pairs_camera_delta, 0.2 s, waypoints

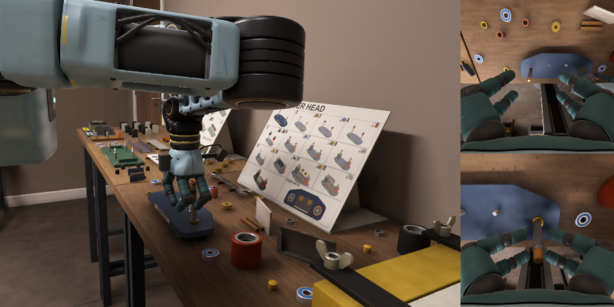R -92 118 734, -2 98 21, 46 20 -86, 25, tips 19 -20 109, 19 21 109, -19 18 109, -19 -19 108. L -115 -57 877, -2 98 21, 46 19 -86, 62, tips 19 39 124, 19 -40 125, -19 -40 125, -19 40 125. Base. Camera 334, 3 -98 -21

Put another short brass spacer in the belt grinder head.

R: position x=+2 y=-93 z=-20 rotation rx=-0.2 ry=+0.0 rz=+0.5 grip=-1 thumb thumb_x=+0 thumb_y=-1 thumb_z=+0 index index_x=+0 index_y=-1 index_z=+0 middle middle_x=+0 middle_y=+1 middle_z=+0 ring ring_x=+0 ring_y=-1 ring_z=+0 | L: position x=-32 y=+11 z=+23 rotation rx=+0.3 ry=+0.0 rz=+0.3 grip=-35 thumb thumb_x=+0 thumb_y=-18 thumb_z=-15 index index_x=+0 index_y=+18 index_z=-16 middle middle_x=+0 middle_y=+18 middle_z=-16 ring ring_x=+0 ring_y=-19 ring_z=-16 | base forward=+0 left=+0 turn_left=+0.0
